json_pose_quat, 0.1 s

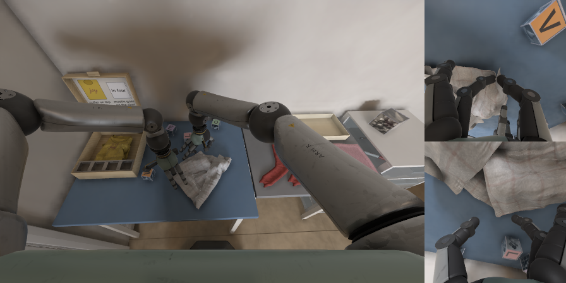R 604 56 877, 5 -1 -100, -41 91 -3, 59, tips 0 -39 145, 23 102 129, 0 38 146, -23 103 129. L 470 189 889, -1 0 -100, 80 60 -1, 0, tips 0 12 144, 23 -78 145, 0 -6 145, -23 -89 140. Base. Head 0 52. Camera 131 3 1547, 61 0 -79, 0 -100 0
{"right": {"position": [0.604, 0.056, 0.877], "rotation": [0.024, -0.211, 0.977, -0.010], "gripper": 0.059, "thumb": [0.000, -0.039, 0.145], "index": [0.023, 0.102, 0.129], "middle": [0.000, 0.038, 0.146], "ring": [-0.023, 0.103, 0.129]}, "left": {"position": [0.470, 0.189, 0.889], "rotation": [0.004, -0.450, -0.893, 0.002], "gripper": 0.000, "thumb": [0.000, 0.012, 0.144], "index": [0.023, -0.078, 0.145], "middle": [0.000, -0.006, 0.145], "ring": [-0.023, -0.089, 0.140]}, "base": [0.000, 0.000, 0.000], "head": [0.000, 0.909]}

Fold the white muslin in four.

{"right": {"position": [0.605, 0.055, 0.877], "rotation": [0.024, -0.210, 0.977, -0.009], "gripper": 0.060, "middle": [0.000, 0.038, 0.147], "ring": [-0.023, 0.102, 0.129]}, "left": {"position": [0.470, 0.188, 0.890], "rotation": [0.004, -0.450, -0.893, 0.001], "thumb": [0.000, 0.003, 0.140], "index": [0.023, -0.077, 0.145], "middle": [0.000, 0.006, 0.138]}, "head": [0.000, 0.910]}
